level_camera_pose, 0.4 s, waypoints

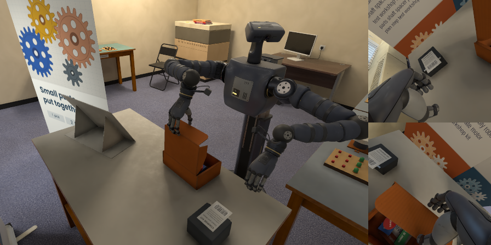R 13 497 839, 17 97 18, -66 24 -71, 66, tips 15 6 124, 21 87 125, 4 88 125, -13 88 122, -27 88 109. L 290 616 629, 0 100 0, 77 0 64, 34, tips 15 -22 124, 21 -71 126, 4 -71 125, -13 -71 122, -27 -74 109. Base. Camera 1559, 1 49 87, 100 -3 0
R503624460517597518434524429066t500500500i500500500m500500500r500500500l500500500 L573654407500600500577500564034t500500500i500500500m500500500r500500500l500500500 B500500500

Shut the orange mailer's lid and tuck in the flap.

R511631467513598514433519429067l500501500 Lt500499500m499500500
